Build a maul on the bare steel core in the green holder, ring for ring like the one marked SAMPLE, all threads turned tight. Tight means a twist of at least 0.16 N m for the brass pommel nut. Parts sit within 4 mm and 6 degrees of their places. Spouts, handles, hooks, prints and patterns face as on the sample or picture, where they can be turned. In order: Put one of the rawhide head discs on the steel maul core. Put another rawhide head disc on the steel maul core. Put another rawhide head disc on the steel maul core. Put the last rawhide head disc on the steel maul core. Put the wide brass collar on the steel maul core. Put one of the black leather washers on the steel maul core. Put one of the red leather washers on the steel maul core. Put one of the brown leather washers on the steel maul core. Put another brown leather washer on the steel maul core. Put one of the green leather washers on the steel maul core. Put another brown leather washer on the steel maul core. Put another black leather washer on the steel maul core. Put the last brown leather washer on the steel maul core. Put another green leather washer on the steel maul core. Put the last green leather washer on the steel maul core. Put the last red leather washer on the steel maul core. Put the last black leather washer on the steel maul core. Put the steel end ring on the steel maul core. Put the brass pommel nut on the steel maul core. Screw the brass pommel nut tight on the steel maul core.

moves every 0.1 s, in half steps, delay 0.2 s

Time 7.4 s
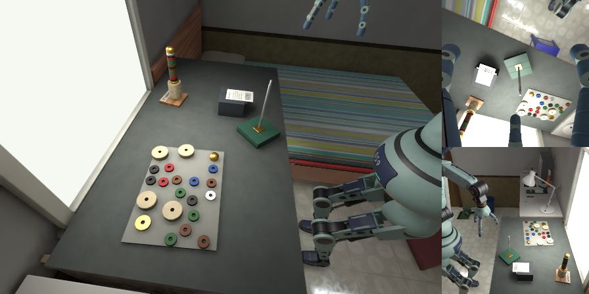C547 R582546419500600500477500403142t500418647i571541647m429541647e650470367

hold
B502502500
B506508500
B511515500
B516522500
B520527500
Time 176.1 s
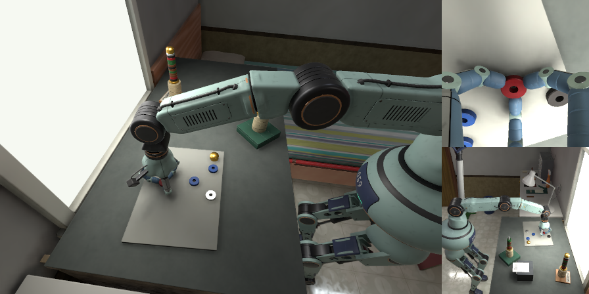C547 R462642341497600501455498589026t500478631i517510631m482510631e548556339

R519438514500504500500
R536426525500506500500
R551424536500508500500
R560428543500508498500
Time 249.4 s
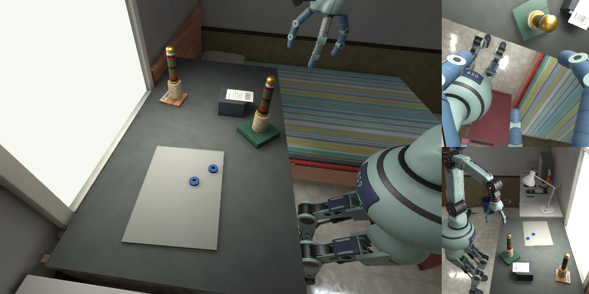C547 R563555390500600500530500595118t500433647i558534647m442533647e629469339

hold
hold
hold
hold
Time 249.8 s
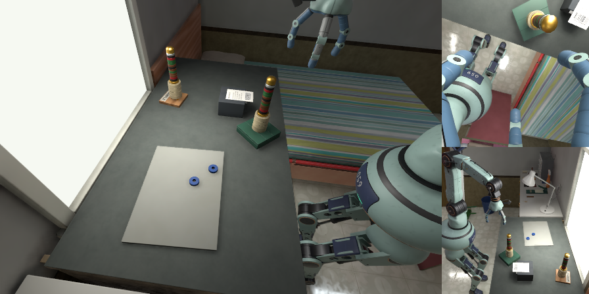C547 R563555390500600500530500595118t500433647i558534647m442533647e629469339

done
